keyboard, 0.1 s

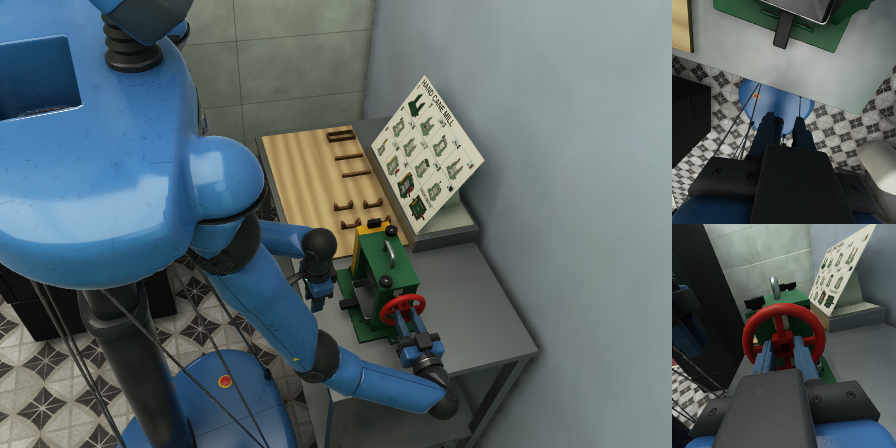R 231 1096 722, -27 0 96, 96 4 27, 29. L 11 1105 761, -3 100 5, 39 5 -92, 28. Base. Camera 1253, 4 73 68, 100 -6 0

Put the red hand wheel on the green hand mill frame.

R> a1 w5 x29
